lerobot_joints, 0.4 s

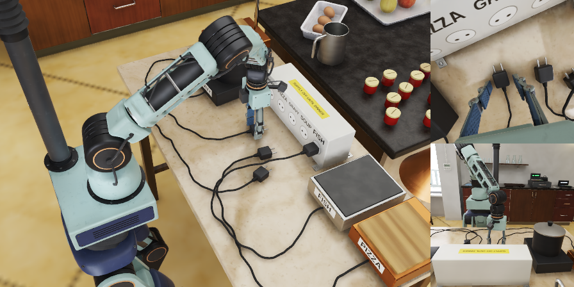R joints 11 51 38 99 -42 46 55, 525 144 30, 1 -1 -100, -13 -99 1, 58. Torso joints 403. Base. Camera -64 -791 1139, 29 61 -73, 90 -44 -1
{"j1.pos": 10.6, "j2.pos": 50.5, "j3.pos": 37.8, "j4.pos": 98.6, "j5.pos": -42.4, "j6.pos": 45.9, "j7.pos": 55.5, "grip.pos": 42, "t1.pos": 403.4, "forward.pos": 0.0, "left.pos": 0.0, "turn_left.pos": 0.0}

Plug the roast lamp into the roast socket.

{"j1.pos": 10.6, "j2.pos": 50.6, "j3.pos": 37.7, "j4.pos": 98.6, "j5.pos": -42.5, "j6.pos": 45.8, "j7.pos": 55.5, "grip.pos": 13, "t1.pos": 403.4, "forward.pos": -0.1, "left.pos": 0.0, "turn_left.pos": 0.0}
